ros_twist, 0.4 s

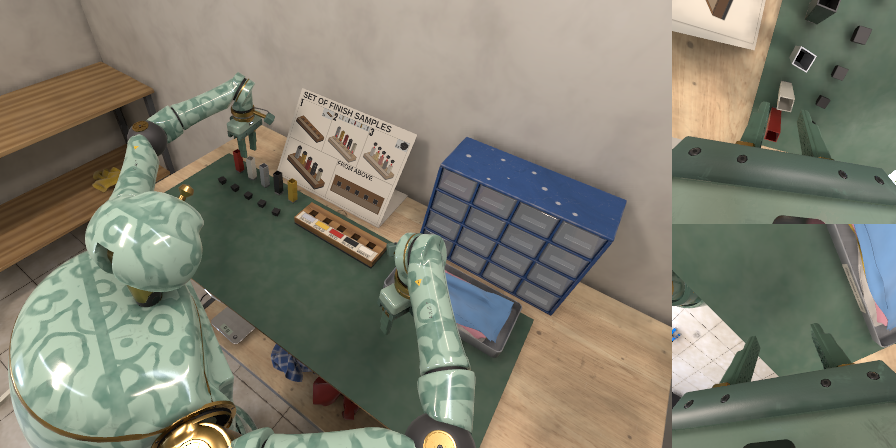R 505 -162 162, -1 0 -100, 100 0 -1, 66. L 487 587 123, 0 0 -100, -87 -48 0, 37. Base. Camera 137 -433 884, 40 57 -72, 85 -53 5

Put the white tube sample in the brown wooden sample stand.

right_twist: {linear: {x: 0.000, y: 0.000, z: 0.000}, angular: {x: 0.00, y: 0.00, z: 0.00}}
right_gripper: {position: 0.066}
left_twist: {linear: {x: -0.004, y: -0.004, z: -0.062}, angular: {x: 0.00, y: 0.00, z: 0.02}}
left_gripper: {position: 0.034}
cmd_vel: {linear: {x: 0.000, y: 0.000}, angular: {z: 0.000}}
